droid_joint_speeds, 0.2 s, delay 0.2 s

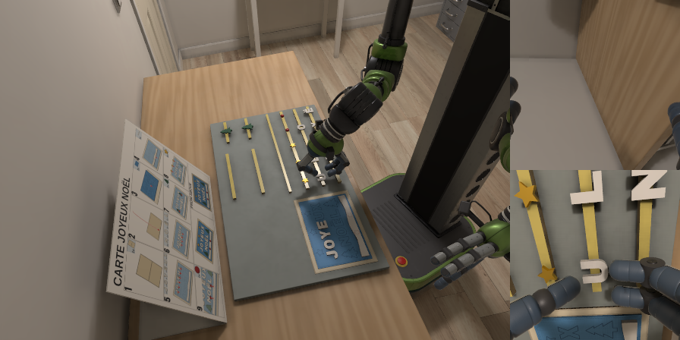R joints -35 6 111 -32 -89 -134, 481 -11 37, 3 0 -100, -95 31 -3, 22, tips 0 -20 130, 12 19 131, -12 20 130. L joints 35 -10 134 18 -99 -31, 492 370 144, 94 -5 -34, -34 2 -94, 126, tips 0 75 145, 12 -74 147, -12 -74 147. Torso joints 611. Base. Camera 869 469 776, -25 -61 -76, -88 47 -9

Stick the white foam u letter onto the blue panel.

[0.01, -0.03, -0.07, 0.00, 0.09, 0.05, 0.82, 0.000, 0.000, 0.000, 0.000, 0.000, 0.000, 0.000, 0.000, 0.000, 0.00, 0.00, 0.00, 0.00, 0.00, 0.00, 0.00, 0.000, 0.000, 0.000, 0.000, 0.000, 0.000, 0.000, 0.000, 0.000, 0.000, 0.000, 0.000, 0.00]
